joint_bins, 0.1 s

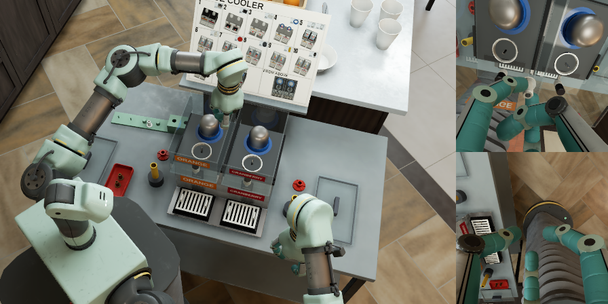R joints 113 61 -81 113 -127 146 -2, 393 -328 406, 0 -1 -100, -100 0 0, 31, tips 0 -23 147, 20 12 147, -21 12 147. L joints 112 19 -94 73 -114 124 -2, 554 100 395, -1 1 -100, 97 -24 -1, 22, tips 0 -28 102, 12 -7 148, -12 -7 148. Torso joints 384. Base. Camera -34 -498 1512, 39 38 -84, 74 -67 4

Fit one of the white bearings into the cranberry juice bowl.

128 128 128 128 128 128 128 55 128 128 128 128 128 128 128 128 128 125 114 126 109 127 126 129 12 128 128 128 128 128 128 128 128 128 128 128 128 128
